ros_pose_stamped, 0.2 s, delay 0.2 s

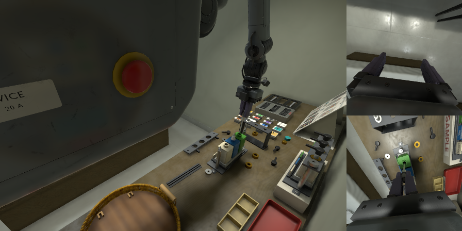R 56 -648 1042, 0 0 -100, -100 8 0, 12. L 505 -1 1054, 0 0 -100, 0 100 0, 94. Base. Camera -247 21 1423, 67 -54 -51, -64 -77 -1
right_pose: {position: {x: 0.0563, y: -0.6480, z: 1.0424}, orientation: {x: 0.679, y: -0.735, z: 0.000, w: 0.000}}
right_gripper: {position: 0.0123}
left_pose: {position: {x: 0.5052, y: -0.0009, z: 1.0536}, orientation: {x: 0.000, y: 1.000, z: 0.000, w: 0.000}}
left_gripper: {position: 0.0940}
base: {forward: 0.0000, left: 0.0000, turn_left: 0.000}

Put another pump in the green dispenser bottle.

right_pose: {position: {x: 0.0546, y: -0.6492, z: 1.0335}, orientation: {x: 0.679, y: -0.734, z: 0.000, w: 0.000}}
right_gripper: {position: 0.0004}
left_pose: {position: {x: 0.5051, y: -0.0011, z: 1.0535}, orientation: {x: 0.000, y: 1.000, z: 0.000, w: 0.000}}
base: {forward: 0.0001, left: 0.0001, turn_left: 0.000}
